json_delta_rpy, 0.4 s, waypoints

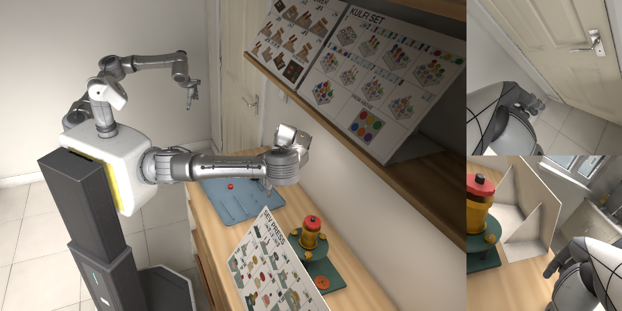R 385 -511 193, 0 -3 -100, -100 7 -1, 38, tips 12 13 134, 16 88 135, 7 47 80, -11 43 71. L 661 82 318, 0 0 -100, -94 -35 0, 104, tips 9 10 133, 25 -112 135, 6 -113 135, -11 -113 131. Base. Camera -556 -848 1083, 70 40 -59, 49 -87 1

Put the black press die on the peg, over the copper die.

{"right": {"position": {"x": 108.0, "y": 91.4, "z": -50.7}, "rotation": {"roll": -0.1, "pitch": -0.5, "yaw": 2.0}, "thumb": {"thumb_x": 0.2, "thumb_y": 0.2, "thumb_z": 0.0}, "index": {"index_x": 0.0, "index_y": 0.1, "index_z": 0.0}, "middle": {"middle_x": 0.0, "middle_y": 0.0, "middle_z": -0.4}, "ring": {"ring_x": 0.0, "ring_y": 0.0, "ring_z": -0.7}}, "left": {"position": {"x": 0.2, "y": 0.2, "z": 0.0}, "rotation": {"roll": -0.1, "pitch": 0.1, "yaw": 0.0}}}
